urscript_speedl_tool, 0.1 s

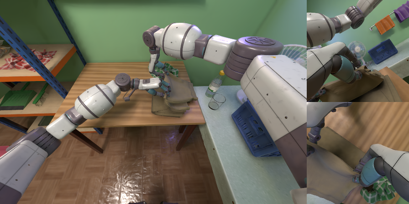R 77 478 618, 72 69 0, -69 72 0, 2, tips 22 39 154, 31 62 155, 6 61 154. L 75 480 438, 71 70 0, -70 71 0, 3, tips 21 -45 153, 33 -68 154, 7 -69 155. Base. Head 0 52. Camera 1384, 0 78 62, 100 0 0

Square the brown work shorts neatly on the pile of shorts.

speedl(in_tool([0.001, 0.079, 0.015, 0.00, 0.00, 0.00]), a=5) # right
rq_move(255) # right
set_thumb([0.000, 0.000, 0.000]) # right
set_index([0.000, 0.000, 0.000]) # right
set_middle([0.000, 0.000, 0.000]) # right
speedl(in_tool([0.005, 0.072, 0.007, 0.00, 0.00, 0.00]), a=5) # left
rq_move(254) # left
set_thumb([0.000, 0.000, 0.000]) # left
set_index([0.000, 0.000, 0.000]) # left
set_middle([0.000, 0.000, 0.000]) # left
set_base([0.000, 0.000, 0.00])
set_head([0.00, 0.00])
